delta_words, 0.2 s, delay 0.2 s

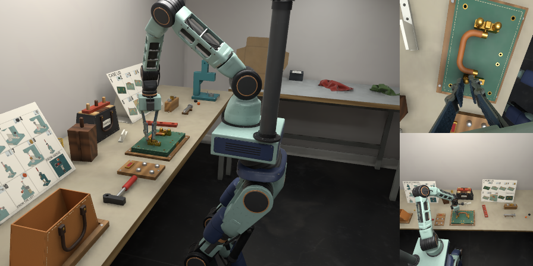R -203 560 1449, 0 100 0, 98 0 21, 16. Base. Camera 638, 1 35 94, 100 -4 0

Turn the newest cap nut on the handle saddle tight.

R right 1 down 4 cw 55 close 3 B500500500
